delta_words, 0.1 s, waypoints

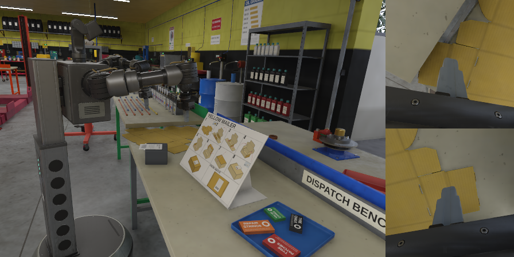R -20 361 1443, 10 99 9, 68 0 -74, 0. L -310 361 1759, 10 99 10, 69 0 -73, 0. Base. Camera 1327, 1 28 96, 100 -5 0

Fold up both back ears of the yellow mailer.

R left 13 down 68 away 43 tipnear 1 tipleft 4 L right 39 down 70 near 14 cw 1 tipright 1 open 1 B501500500
